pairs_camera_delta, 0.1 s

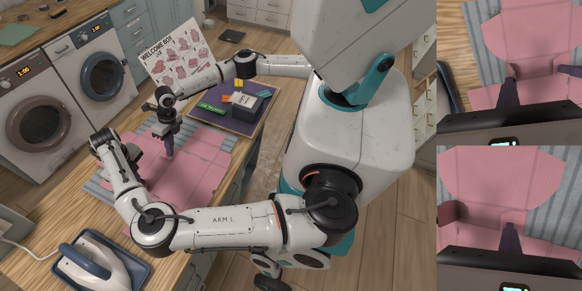R -199 28 958, -8 74 67, 45 -57 69, 0. L -283 133 825, 5 56 83, 45 -75 48, 0. Base. Camera 791, -2 -61 -79

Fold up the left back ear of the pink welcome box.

R: position x=+0 y=+4 z=+5 rotation rx=+0.0 ry=+0.0 rz=-0.1 | L: position x=+11 y=-7 z=+27 rotation rx=+5.0 ry=+2.1 rz=-1.7 grip=+1 | base forward=+0 left=+0 turn_left=+0.0
